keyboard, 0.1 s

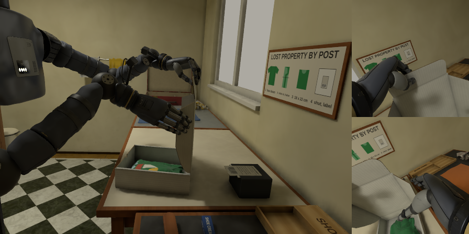R -3 171 690, 50 58 65, 79 0 -61, 96, tips 15 -12 123, 21 106 124, 4 106 125, -13 107 122, -28 102 103. L 68 63 842, 47 74 -48, -79 60 14, 0, tips 16 -41 124, 20 -55 126, 4 -52 124, -13 -49 121, -28 -50 109. Base. Camera 442, 1 23 97, 100 -5 0

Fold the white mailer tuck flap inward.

R> x1 L> a3 f2 w1 l2
